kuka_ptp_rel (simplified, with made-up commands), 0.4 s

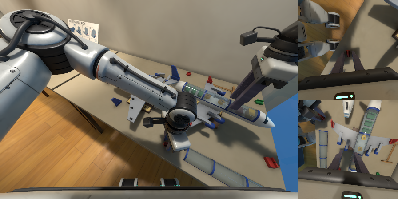R joints 118 67 -99 115 -73 101 -12, 383 -313 201, 0 0 -100, 87 -50 0, 45. L joints 104 -6 -110 104 99 -66 27, 291 -81 25, 0 0 -100, 98 20 0, 31. Torso joints 270. Base. Head 0 49. Camera 148 0 476, 66 0 -75, 0 -100 0

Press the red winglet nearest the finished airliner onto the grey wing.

L: PTP_REL {A1 -0.96, A2 -0.43, A3 -0.98, A4 -0.37, A5 -1.03, A6 0.67, A7 0.28}
L: GRIP(0.0)
